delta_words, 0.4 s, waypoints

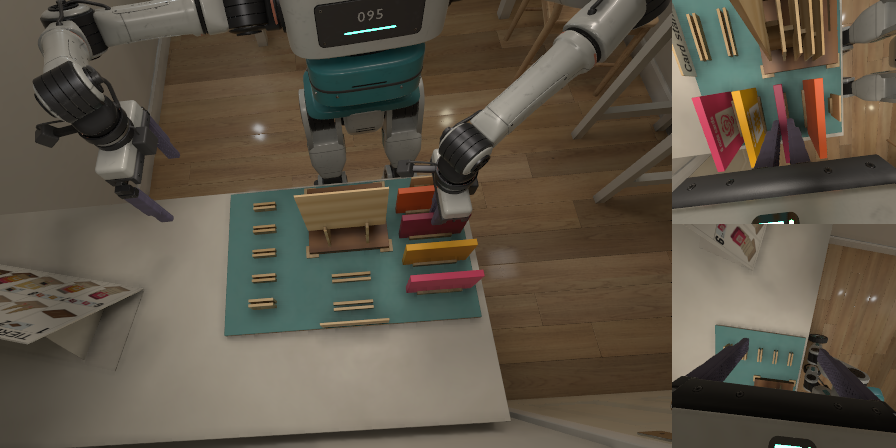R -377 625 344, 0 100 1, -7 0 100, 128. L 155 763 319, 0 100 0, -6 0 100, 13. Base. Camera 888, -7 93 37, 100 8 0

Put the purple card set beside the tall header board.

R right 0 L left 4 up 110 away 18 tipnear 1 close 5 B500500500
